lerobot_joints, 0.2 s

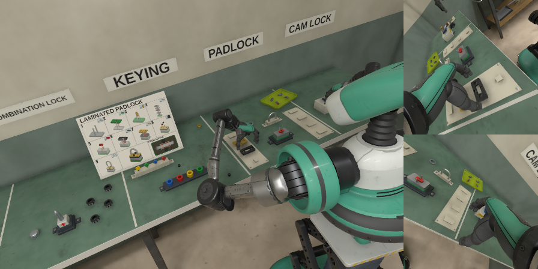R joints 94 72 -71 129 71 -77 47, 463 -202 1021, 0 -1 -100, 98 19 0, 82, tips 15 -2 124, 24 95 125, 7 95 125, -10 40 66, -22 39 59. L joints 42 50 -23 104 89 -87 -46, 477 212 915, 1 0 -100, -20 98 -1, 78, tips 15 0 125, 24 -93 126, 7 -94 125, -10 -40 66, -22 -39 59. Torso joints 227. Camera -357 510 1701, 78 -9 -62, -22 -97 -13
{"right_j1.pos": 93.5, "right_j2.pos": 72.1, "right_j3.pos": -71.1, "right_j4.pos": 129.3, "right_j5.pos": 71.1, "right_j6.pos": -76.8, "right_j7.pos": 47.2, "right_grip.pos": 85, "right_thumb_x.pos": 15.1, "right_thumb_y.pos": -1.8, "right_thumb_z.pos": 124.4, "right_index_x.pos": 24.0, "right_index_y.pos": 95.0, "right_index_z.pos": 125.0, "right_middle_x.pos": 6.7, "right_middle_y.pos": 95.4, "right_middle_z.pos": 125.2, "right_ring_x.pos": -9.8, "right_ring_y.pos": 40.2, "right_ring_z.pos": 65.7, "right_little_x.pos": -21.7, "right_little_y.pos": 39.0, "right_little_z.pos": 59.3, "left_j1.pos": 42.4, "left_j2.pos": 50.3, "left_j3.pos": -23.2, "left_j4.pos": 103.8, "left_j5.pos": 88.6, "left_j6.pos": -86.8, "left_j7.pos": -46.0, "left_grip.pos": 82, "left_thumb_x.pos": 14.6, "left_thumb_y.pos": 0.1, "left_thumb_z.pos": 124.6, "left_index_x.pos": 23.5, "left_index_y.pos": -93.1, "left_index_z.pos": 125.8, "left_middle_x.pos": 6.7, "left_middle_y.pos": -93.5, "left_middle_z.pos": 125.4, "left_ring_x.pos": -9.6, "left_ring_y.pos": -40.2, "left_ring_z.pos": 65.7, "left_little_x.pos": -21.6, "left_little_y.pos": -39.5, "left_little_z.pos": 59.4, "t1.pos": 227.3}

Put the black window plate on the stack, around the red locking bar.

{"right_j1.pos": 93.5, "right_j2.pos": 72.1, "right_j3.pos": -71.1, "right_j4.pos": 129.3, "right_j5.pos": 71.1, "right_j6.pos": -76.8, "right_j7.pos": 47.2, "right_grip.pos": 86, "right_thumb_x.pos": 15.4, "right_thumb_y.pos": -1.9, "right_thumb_z.pos": 124.3, "right_index_x.pos": 24.0, "right_index_y.pos": 95.2, "right_index_z.pos": 125.0, "right_middle_x.pos": 6.7, "right_middle_y.pos": 95.6, "right_middle_z.pos": 125.2, "right_ring_x.pos": -9.8, "right_ring_y.pos": 40.3, "right_ring_z.pos": 65.8, "right_little_x.pos": -21.1, "right_little_y.pos": 39.7, "right_little_z.pos": 58.6, "left_j1.pos": 40.9, "left_j2.pos": 50.1, "left_j3.pos": -23.6, "left_j4.pos": 103.4, "left_j5.pos": 87.8, "left_j6.pos": -85.4, "left_j7.pos": -47.1, "left_grip.pos": 79, "left_thumb_x.pos": 14.6, "left_thumb_y.pos": -2.5, "left_thumb_z.pos": 124.6, "left_index_x.pos": 23.6, "left_index_y.pos": -92.2, "left_index_z.pos": 125.8, "left_middle_x.pos": 6.7, "left_middle_y.pos": -91.5, "left_middle_z.pos": 125.4, "left_ring_x.pos": -9.7, "left_ring_y.pos": -40.4, "left_ring_z.pos": 65.4, "left_little_x.pos": -21.4, "left_little_y.pos": -39.7, "left_little_z.pos": 59.1, "t1.pos": 227.3}
